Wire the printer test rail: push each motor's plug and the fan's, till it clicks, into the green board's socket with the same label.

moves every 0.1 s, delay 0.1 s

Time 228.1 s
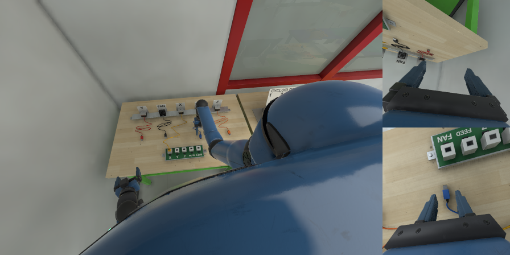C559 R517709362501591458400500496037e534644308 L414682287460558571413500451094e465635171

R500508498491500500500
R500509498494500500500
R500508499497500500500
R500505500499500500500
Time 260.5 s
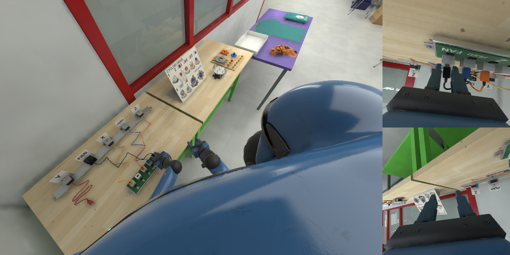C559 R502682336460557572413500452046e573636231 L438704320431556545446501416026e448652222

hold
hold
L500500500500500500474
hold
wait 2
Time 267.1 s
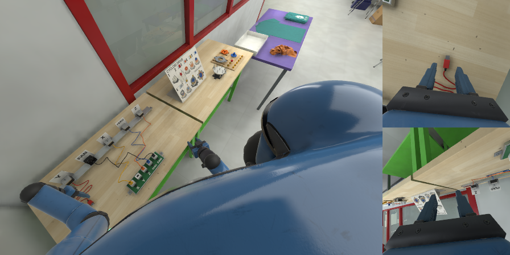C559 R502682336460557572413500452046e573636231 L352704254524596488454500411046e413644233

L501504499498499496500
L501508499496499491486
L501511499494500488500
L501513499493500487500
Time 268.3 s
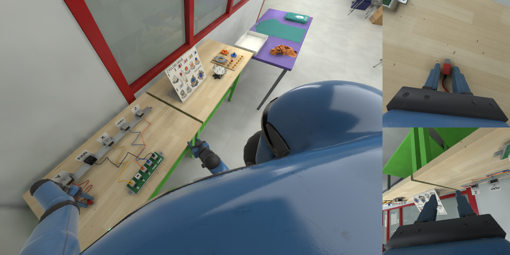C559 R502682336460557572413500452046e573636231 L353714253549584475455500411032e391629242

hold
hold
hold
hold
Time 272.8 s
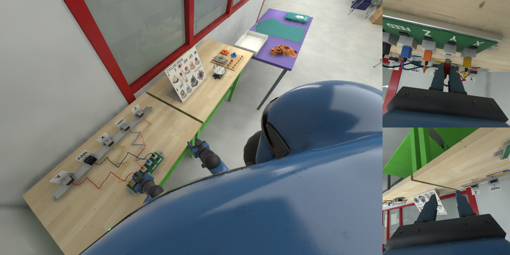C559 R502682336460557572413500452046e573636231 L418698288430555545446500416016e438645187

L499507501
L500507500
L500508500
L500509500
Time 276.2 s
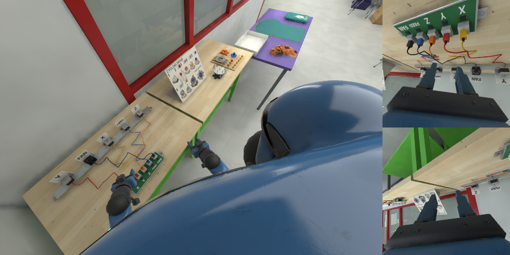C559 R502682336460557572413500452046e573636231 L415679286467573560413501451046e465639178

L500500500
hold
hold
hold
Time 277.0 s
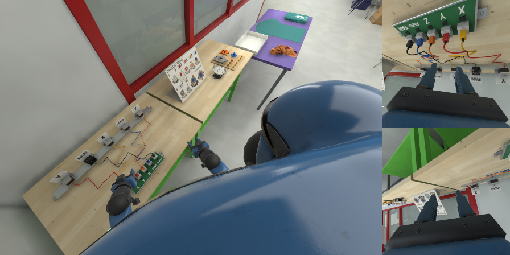C559 R502682336460557572413500452046e573636231 L415679287467573560413501451046e465639178

hold
hold
hold
hold
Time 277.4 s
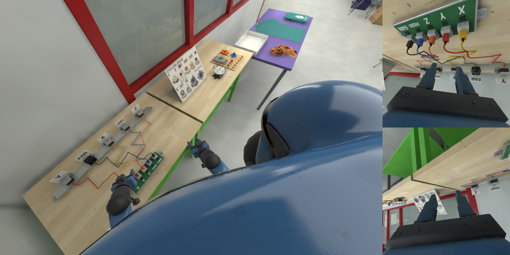C559 R502682336460557572413500452046e573636231 L415679287467573560413501451046e465639178

done
